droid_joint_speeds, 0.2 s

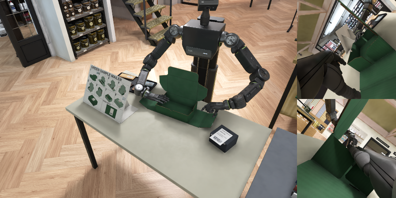R joints 30 33 -40 64 122 -73 -95, 476 -128 18, -7 60 -80, 6 80 59, 26, tips 46 86 64, 22 121 81, 3 129 85, -16 122 79, -34 104 71. L joints 23 52 -31 89 115 -54 -81, 508 224 97, 25 -39 -88, -22 87 -45, 49, tips 13 2 105, 13 -82 105, 5 -37 63, -8 -34 55, -18 -33 50. Torso joints 752. Base. Camera 1547 428 1023, -67 -42 -62, -50 87 -5

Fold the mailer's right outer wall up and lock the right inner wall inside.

[0.00, -0.01, 0.00, -0.02, 0.00, -0.01, -0.01, 0.62, 0.000, 0.000, 0.000, 0.000, 0.000, 0.000, 0.000, 0.000, 0.000, 0.002, -0.005, 0.009, 0.000, 0.000, 0.000, -0.18, -0.05, 0.27, -0.23, 0.38, -0.03, -0.46, 0.39, 0.000, 0.000, 0.000, 0.000, 0.000, 0.000, 0.000, 0.000, 0.000, 0.000, 0.000, 0.000, 0.000, 0.000, 0.000, 0.004, 0.000, 0.000, 0.00]
